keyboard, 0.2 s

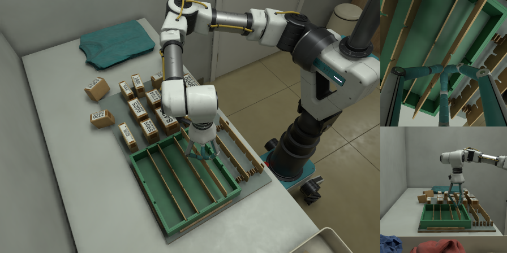R 34 781 422, 3 100 0, 87 -3 49, 0, tips 0 -7 198, 3 3 199, -4 3 199. Base. Camera 875, -1 82 57, 100 1 0

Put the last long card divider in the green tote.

> d1 f5 s2 z26
